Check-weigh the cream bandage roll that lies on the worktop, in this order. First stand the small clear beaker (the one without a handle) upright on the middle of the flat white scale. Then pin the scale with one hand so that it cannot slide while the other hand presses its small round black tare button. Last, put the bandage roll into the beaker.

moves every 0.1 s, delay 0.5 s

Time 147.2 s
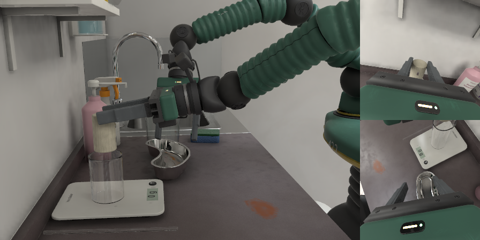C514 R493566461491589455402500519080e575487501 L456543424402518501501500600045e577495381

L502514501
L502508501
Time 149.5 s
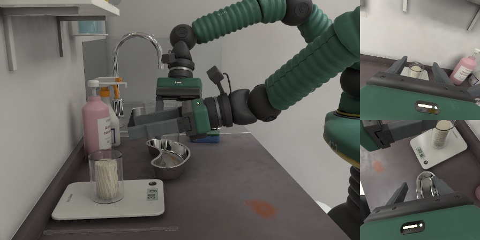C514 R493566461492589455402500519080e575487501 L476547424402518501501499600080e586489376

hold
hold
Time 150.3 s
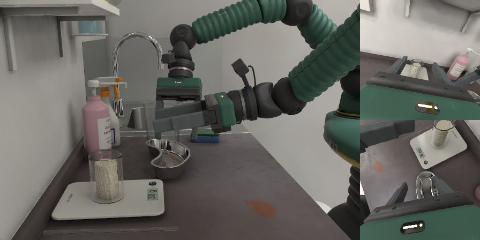C514 R493566461491589455402500519080e575487501 L483545424402518501501500600080e590486376

hold
hold
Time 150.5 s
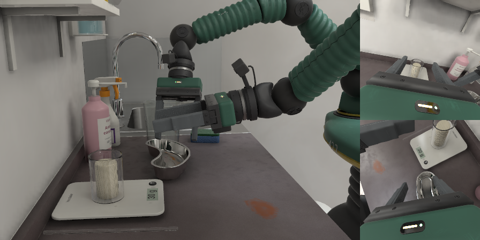C514 R493566461491589455402500519080e575487501 L483545424402518501501500600080e590486376

hold
hold
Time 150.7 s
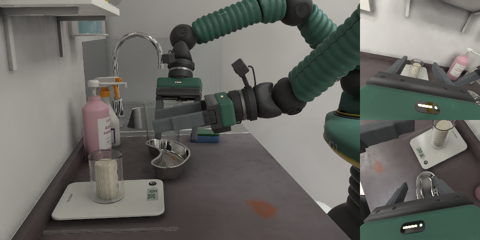C514 R493566461491589455402500519080e575487501 L483545424402518501501500600080e590486376

done
